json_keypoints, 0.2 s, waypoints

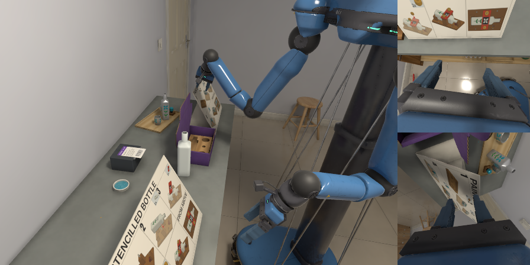R 319 -641 293, -6 -52 -85, 83 -50 25, 44. L 455 169 141, 56 -19 -81, -57 -80 -20, 94. Base. Camera 797 590 773, -31 -80 -51, -94 33 5
{"right": {"points": [325.7, -578.1, 395.1, 292.6, -625.0, 285.0, 345.4, -656.6, 301.0]}, "left": {"points": [387.8, 191.8, 237.8, 422.6, 123.3, 129.4, 487.2, 214.4, 152.6]}, "base": [0.0, 0.0, 0.000]}

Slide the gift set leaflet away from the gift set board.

{"right": {"points": [366.5, -682.0, 388.6, 290.2, -720.7, 298.6, 345.1, -750.6, 287.4]}, "left": {"points": [387.9, 191.4, 238.0, 422.7, 123.0, 129.6, 487.2, 214.1, 152.8]}, "base": [0.2, 0.5, 0.000]}
